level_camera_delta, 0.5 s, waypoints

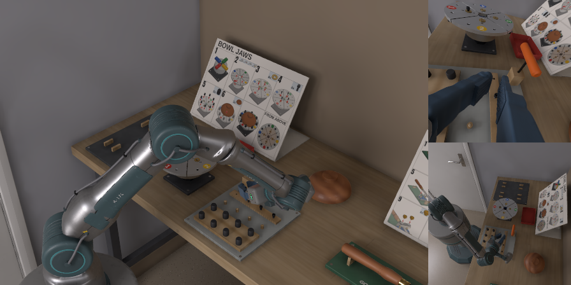R 95 1127 1327, -41 54 74, 87 0 49, 14. Base. Camera 1202, 0 59 81, 100 1 0

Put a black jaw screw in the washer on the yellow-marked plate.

R535524481501510501500 B501500500
